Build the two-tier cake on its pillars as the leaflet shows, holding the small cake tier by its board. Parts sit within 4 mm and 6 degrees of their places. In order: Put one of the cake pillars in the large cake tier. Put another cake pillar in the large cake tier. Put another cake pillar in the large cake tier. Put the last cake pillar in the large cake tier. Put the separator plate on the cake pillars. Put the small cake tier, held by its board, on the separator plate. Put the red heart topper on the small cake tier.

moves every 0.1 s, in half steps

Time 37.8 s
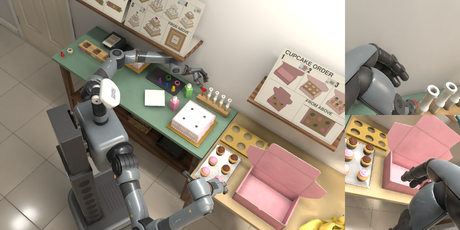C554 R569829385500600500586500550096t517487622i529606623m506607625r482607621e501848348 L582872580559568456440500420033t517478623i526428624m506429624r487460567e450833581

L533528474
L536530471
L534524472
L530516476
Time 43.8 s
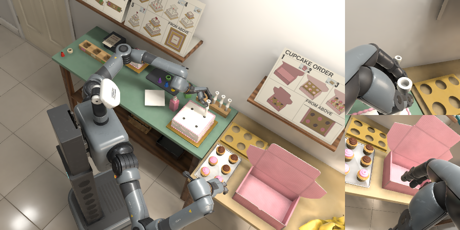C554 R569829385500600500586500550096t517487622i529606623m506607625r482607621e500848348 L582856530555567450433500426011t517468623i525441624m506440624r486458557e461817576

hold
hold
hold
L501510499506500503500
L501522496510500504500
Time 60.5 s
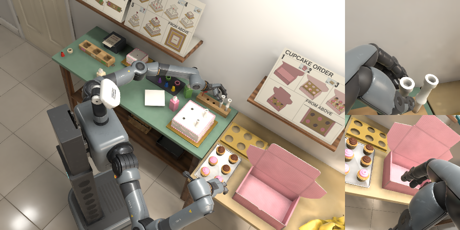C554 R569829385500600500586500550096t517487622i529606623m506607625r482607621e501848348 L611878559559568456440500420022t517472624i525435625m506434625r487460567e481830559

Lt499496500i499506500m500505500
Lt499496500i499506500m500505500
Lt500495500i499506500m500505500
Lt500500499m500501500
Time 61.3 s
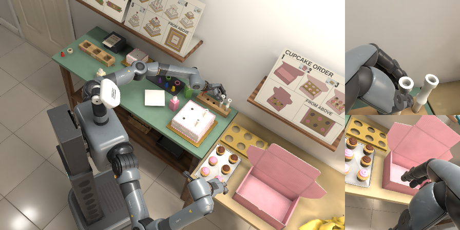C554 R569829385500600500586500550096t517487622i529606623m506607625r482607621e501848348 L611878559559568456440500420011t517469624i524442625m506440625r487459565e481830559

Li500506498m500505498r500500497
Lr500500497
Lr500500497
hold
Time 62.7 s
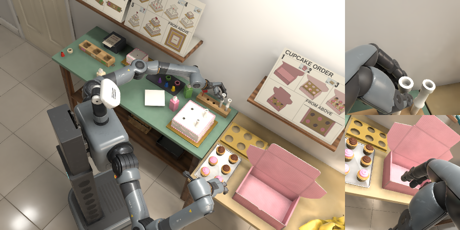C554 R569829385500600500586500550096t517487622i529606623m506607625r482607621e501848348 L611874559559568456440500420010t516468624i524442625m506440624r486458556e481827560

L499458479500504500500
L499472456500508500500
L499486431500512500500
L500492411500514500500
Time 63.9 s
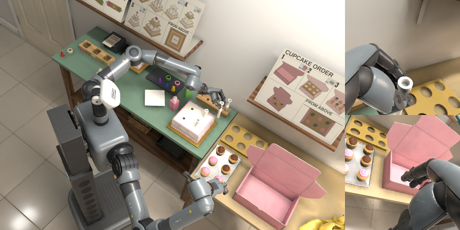C554 R569830385499600500586500550096t517487622i529606623m506607625r482607621e501848348 L598849525550568446426500432010t516468624i524442625m506440625r486458556e473804564

L439424546500494500500
L437428550500494500500
L434432553500492503500
L431442556500492503500
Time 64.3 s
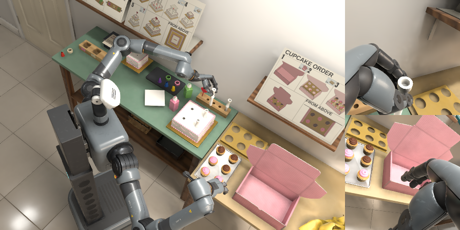C554 R569830385499600500586500550096t517487622i529606623m506607625r482607621e501849348 L584833535553568449430500428010t517468624i524442625m506440625r486458556e458796571

L429456556500494500500
L434488544500496500500
L444522532500496500500e442498518
L457560516e462504512
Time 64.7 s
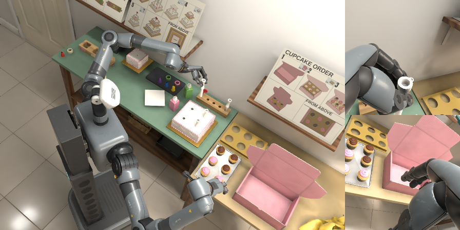C554 R569829385500600500586500550096t517487622i529606623m506607625r482607621e501848348 L570830545555567451433500425010t517468624i524442625m506440625r486458556e443795577

L469584502
L477596497500502503500
L480586497
L486568497
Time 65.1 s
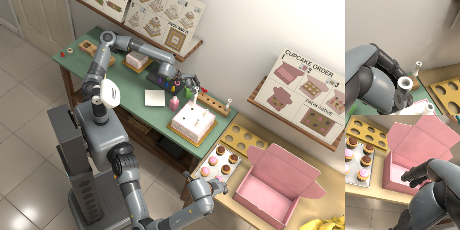C554 R569830385499600500586500550096t517487622i529606623m506607625r482607621e501848348 L564849544554568451433500426010t517468624i524442625m506440625r486458556e440799579

L493546498
L499524499
L500506500
hold
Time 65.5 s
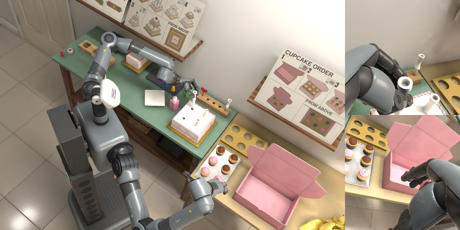C554 R569829385500600500586500550096t517487622i529606623m506607625r482607621e501848348 L563856544554568451433500426010t517468624i524442625m506440625r486458556e441801579

hold
hold
L503508494503500503500
L506518489507500507500
L506522489
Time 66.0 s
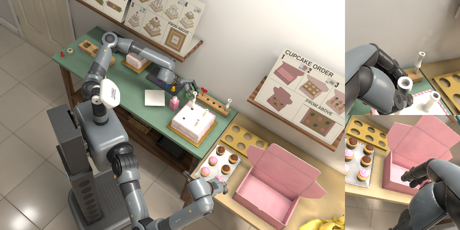C554 R569829385500600500586500550096t517487622i529606623m506607625r482607621e501848348 L564858543553570452433500426010t517468624i524442625m506440625r486458556e443801579

L503524494503500503500
L499534499e513506499
L499544501
L500552500
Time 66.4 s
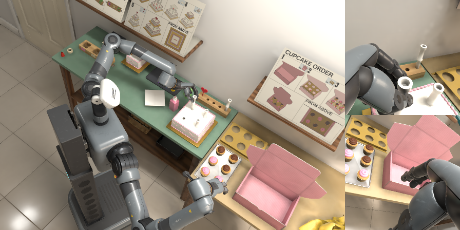C554 R569829385500600500586500550096t517487622i529606623m506607625r482607621e501848348 L564865543552572453433500426010t517468624i524442625m506440625r486458556e446802579

L501560499
L501552499
L500538500t501492498i500503499m500504499
L497520500t500497500i500501500m500501500
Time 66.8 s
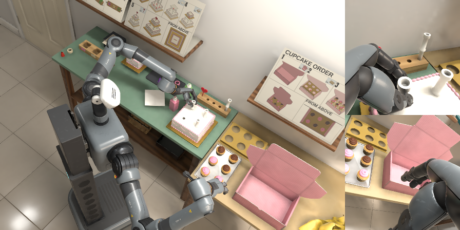C554 R569830385500600500586500550096t517487622i529606623m506607625r482607621e501848348 L564876542552572453433500426010t517468624i524442625m506439625r486458556e449808580

Lt500501500i500499500m500499500
Lt500501500i500499500
Lt500502500i500498500m500498500
Lt500502500i500498500m500498500
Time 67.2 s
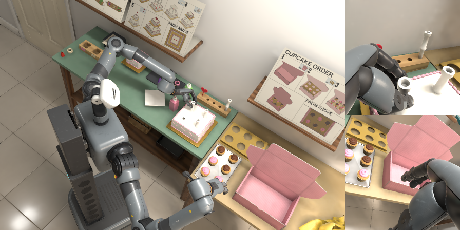C554 R569829385500600500586500550096t517487622i529606623m506607625r482607621e501848348 L564877542552572453433500426014t516470624i525440625m506438625r486458556e449809580

Lt500505500i501494500m500495500r500501502
L500500500t500503500i501494500m500497500r500501505
Lr500501505
Lr500501506
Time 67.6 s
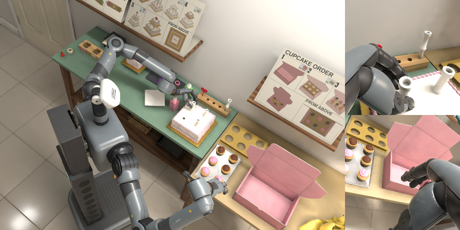C554 R569829385500600500586500550096t517487622i529606623m506607625r482607621e501848348 L564877542552572453433500426023t516473624i525434625m506434625r487459561e449809580

Lr500501505
Lr500501504
hold
Lr500500501
hold
L497498503t501501500i500498500m500498500
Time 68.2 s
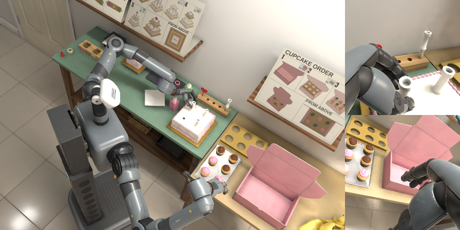C554 R569829385500600500586500550096t517487622i529606623m506607625r482607621e501848348 L564877542552572453433500426023t516474624i525434625m506434625r487460566e449809580

L486488514t501505500i501495500m500494500
L474480531
L474484551500496500500
L485494562500492503500e472484502
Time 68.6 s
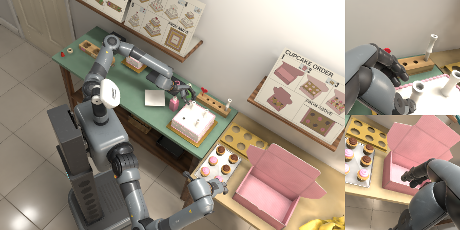C554 R569829385500600500586500550096t517487622i529606623m506607625r482607621e501848348 L560874549552572454434500425033t517478624i526429625m506428625r487460566e442807581

L505502557500492503500e496490499
L528508540499494501500e518500496
L558514516500496500500
L582516495500498500500
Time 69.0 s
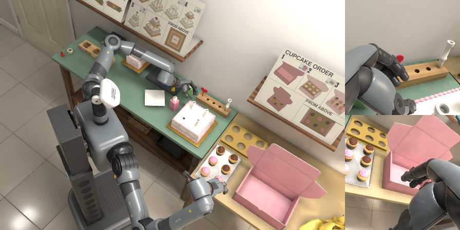C554 R569829385500600500586500550096t517487622i529606623m506607625r482607621e501848348 L566875558554572456438499422034t517479624i526429625m506428625r487460566e446806580

L596516479499498499500
L599516470
L599514467500500497500
L599510470499500496500
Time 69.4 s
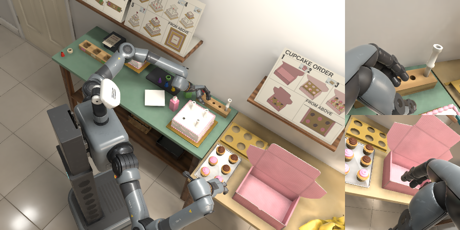C554 R569829385500600500586500550096t517487622i529606623m506607625r482607621e501848348 L587879552554572456437499422034t517479624i526429625m506428625r487460566e466813572

L596506484
L586498503499498496500
L565482526497496494500
L540474547497494494500
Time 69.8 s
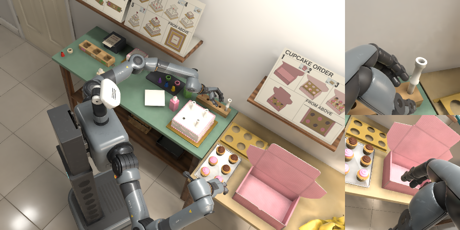C554 R569830385500600500586500550096t517487622i529606623m506607625r482607621e500848348 L606878552556570455438499422034t517479624i526429625m506428625r487460566e478823563

L521474550
L512480538499496496500
L507488521
hold
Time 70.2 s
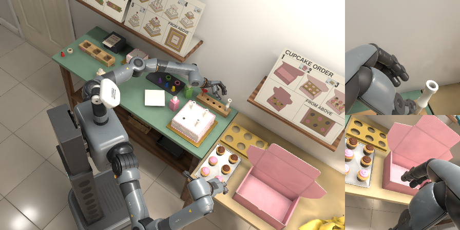C554 R569829385500600500586500550096t517487622i529606623m506607625r482607621e501848348 L609873560559568456440500420034t517479624i526429625m506428625r487460566e479826562

hold
hold
L516508490
L533518479
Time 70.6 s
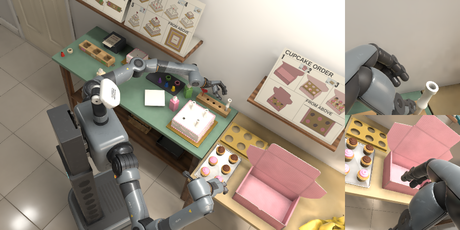C554 R569829385500600500586500550096t517487622i529606623m506607625r482607621e501848348 L610874560559568456440500420034t517479624i526429625m506428625r487460566e480827561

L539522471
L540518472
L534514475
L526510481
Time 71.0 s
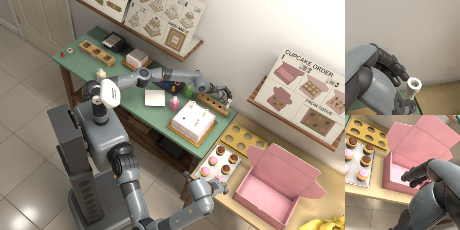C554 R569830385500600500586500550096t517487622i529606623m506607625r482607621e501848348 L619878554558568456440500420034t517479624i526429625m506428625r487460566e488834549

L514504489
hold
hold
Lt500494500i500504500m500504500
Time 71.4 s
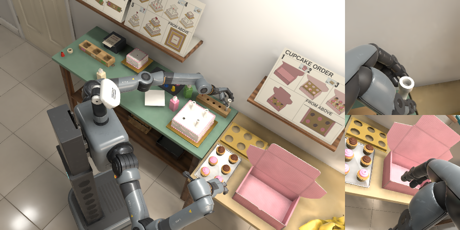C554 R569829385500600500586500550096t517487622i529606623m506607625r482607621e501848348 L621878552559568456440500420034t517479624i526429625m506428625r487460566e490836545

Lt500492500i499506500m500506500
Lt500493500i499506500m500506500
Lt500494500i499506500m500506500
Lt500495500i499506500m500506500
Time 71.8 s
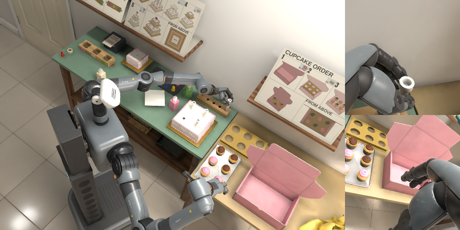C554 R569829385500600500586500550096t517487622i529606623m506607625r482607621e501848348 L621878552559568456440500420019t517470624i525436625m506435625r487460566e490836545

Lt500495500i499506500m500506500
Lt500494499i499507499m500506499
Lt500499499i499507499m500501499
Lt500494498i500502499m500503498
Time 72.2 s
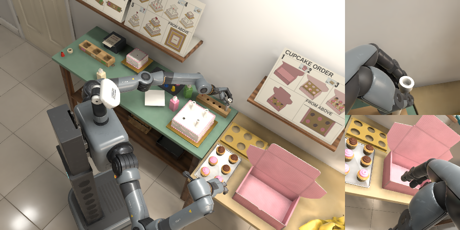C554 R569829385500600500586500550096t517487622i529606623m506607625r482607621e501848348 L621878552559568456440500420012t517469624i524442625m506439625r487460566e490836545

Lt501489497i500503499m500504498r500500498
Lt501485496i500503498m500506498r500500497
L500500500t501487496i500505498r500500497
Lr500500497
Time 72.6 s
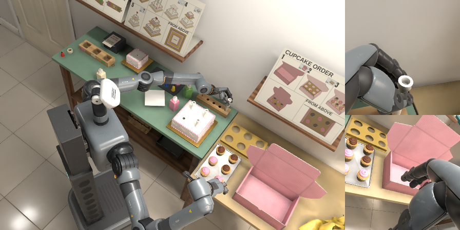C554 R569829385500600500586500550096t517487622i529606623m506607625r482607621e501848348 L621878552559568456440500420010t517467624i525441625m506439625r487460564e490836545

Lr500500497
Lt501489497r500500497
L500496500
L500476500r500499497
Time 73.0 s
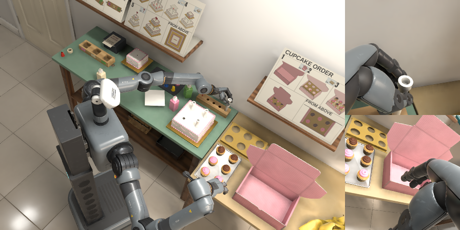C554 R569829385500600500586500550096t517487622i529606623m506607625r482607621e501848348 L621878552559568456440500420010t517467624i525441625m506439625r487460560e490836545

L500456500
L502450490
L505454479r500499498
L513462453500502500500
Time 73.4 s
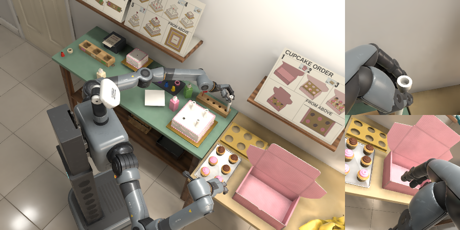C554 R569829385500600500586500550096t517487622i529606623m506607625r482607621e501848348 L621868550559568456440500420010t517467624i525442624m506439625r487459557e490830547

L516470431500504500500
L504468421500504500500
L481456426500504500500
L451448441500506500500
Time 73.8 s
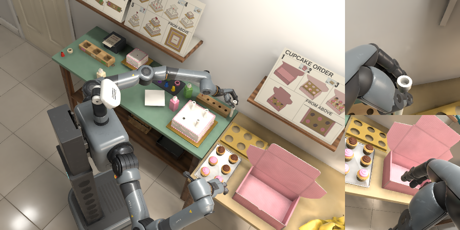C554 R569830385499600500586500550096t517487622i529606623m506607625r482607621e500848348 L622861534558568455438500422010t517467624i525442624m506439625r487458556e491821546

L426444455500506500500
L414444466499506501500
L408446472500508503500e437418547
L407448476500508503500
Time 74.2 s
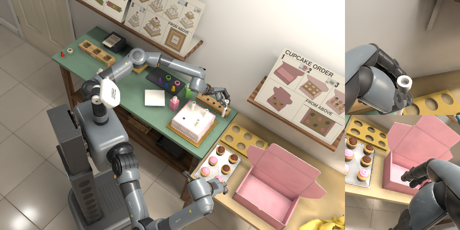C554 R569829385499600500586500550096t517487622i529606623m506607625r482607621e501848348 L604849526556567452435501424010t517467624i525442624m506439625r487458556e479801557

L404450479500506503500
L400458483501506501500
L398468487501506501500
L395484493
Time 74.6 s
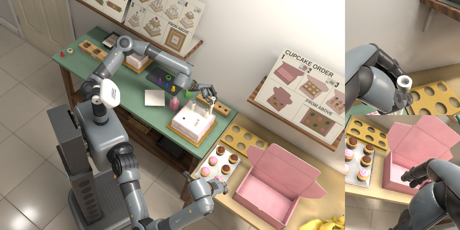C554 R569830385499600500586500550096t517487622i529606623m506607625r482607621e501848348 L585841523555567451433501426010t517467624i525442624m506439625r487458556e462789565

L395500499499504501500
L401524507e423492530
L406546516500500503500
L416554517501498501500
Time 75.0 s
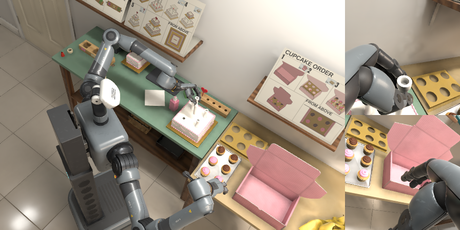C554 R569829385499600500586500550096t517487622i529606623m506607625r482607621e501848348 L561844523554567450432500427010t517467624i525442624m506439625r487458556e445788572

L429556516
L455548511
L479540507
L494524503
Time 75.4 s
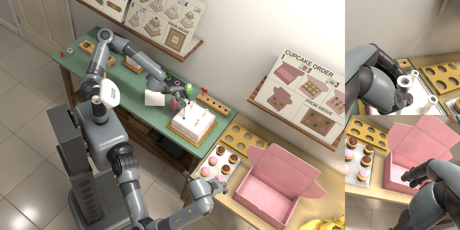C554 R569829385500600500586500550096t517487622i529606623m506607625r482607621e501848348 L550855526555567450432500426010t517467624i525442624m506439625r487458556e438792576

hold
hold
hold
L500508492508498503500
